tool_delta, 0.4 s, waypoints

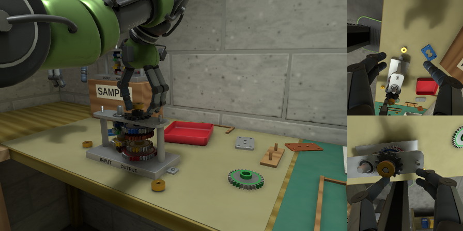R -74 123 549, 0 100 0, 84 0 -54, 55, tips 0 -42 146, 12 31 147, -12 30 147. L -301 79 720, 0 100 0, 38 0 92, 79, tips 0 49 146, 12 -47 147, -12 -48 147. Base. Camera 286, 0 26 97, 100 2 0

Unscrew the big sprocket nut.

R538496500500500500489t500510499i500499500m500500500 L496500500500500500501t500500500i500500500m500500500 B500499499
